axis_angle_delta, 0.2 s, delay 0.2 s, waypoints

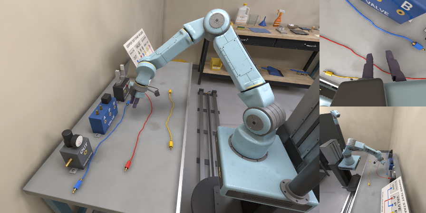R 607 -63 99, 28 22 -93, 64 -77 0, 28. Camera 383 562 608, 12 -78 -62, -98 -18 4

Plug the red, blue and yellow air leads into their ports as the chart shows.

position: -1.3 5.1 -0.2; rotation: 0.05 -0.02 1.00 9.5
